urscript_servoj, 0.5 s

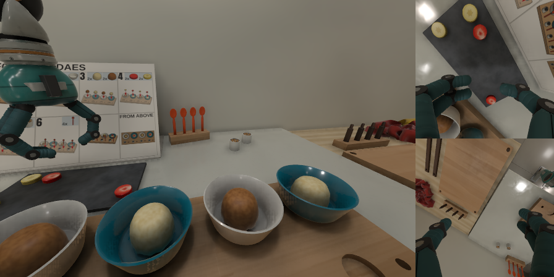R joints 62 135 -38 114 -62 89 70, 271 -503 347, 20 -17 -97, -47 85 -25, 112, tips 0 -65 145, 12 64 147, -12 63 147. L joints 95 55 -87 87 -80 78 13, 510 184 94, 0 -1 -100, 79 -62 0, 41, tips 0 31 130, 12 -27 130, -12 -27 131. Torso joints 487. Base. Head -13 22. Camera 198 -21 222, 90 -21 -37, -23 -97 0
servoj([1.0824, 2.3523, -0.6632, 1.9881, -1.0809, 1.5594, 1.2279]) # right
rq_move(28) # right
set_thumb([0.000, -0.065, 0.145]) # right
set_index([0.012, 0.064, 0.147]) # right
set_middle([-0.012, 0.063, 0.147]) # right
servoj([1.6605, 0.9572, -1.5236, 1.5256, -1.3958, 1.3620, 0.2190]) # left
rq_move(172) # left
set_thumb([0.000, 0.031, 0.130]) # left
set_index([0.012, -0.027, 0.130]) # left
set_middle([-0.012, -0.027, 0.131]) # left
set_torso([0.487])
set_base([0.000, 0.000, 0.0000])
set_head([-0.2305, 0.3841])

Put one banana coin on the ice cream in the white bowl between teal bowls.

rq_move(27) # right
set_middle([-0.012, 0.064, 0.147]) # right
servoj([1.5470, 1.0153, -1.5158, 1.2897, -1.4076, 1.3353, -0.2004]) # left
rq_move(176) # left
set_thumb([0.000, 0.029, 0.130]) # left
set_index([0.012, -0.028, 0.130]) # left
set_middle([-0.012, -0.026, 0.131]) # left
set_head([-0.2287, 0.3841])
